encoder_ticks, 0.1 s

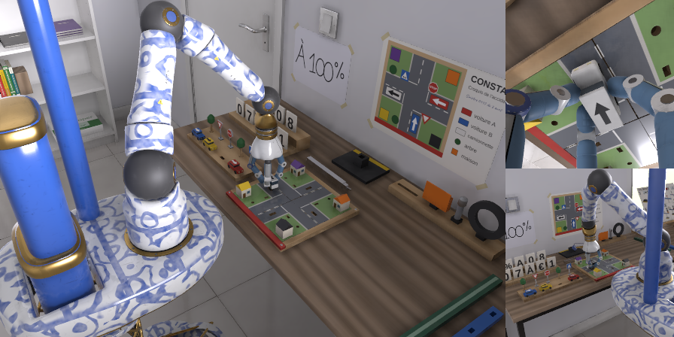R joints -61 39 -56 123 44 42 37, 426 88 47, 0 -6 -100, 50 -87 6, 21, tips 0 -16 144, 22 13 147, -12 3 142. Torso joints 486. Base. Camera -178 -778 827, 44 69 -57, 84 -54 0
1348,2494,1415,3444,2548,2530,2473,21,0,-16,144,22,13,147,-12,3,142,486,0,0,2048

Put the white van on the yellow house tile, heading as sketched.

1349,2494,1415,3443,2547,2531,2471,6,0,-17,144,8,3,140,-7,10,141,486,0,0,2048
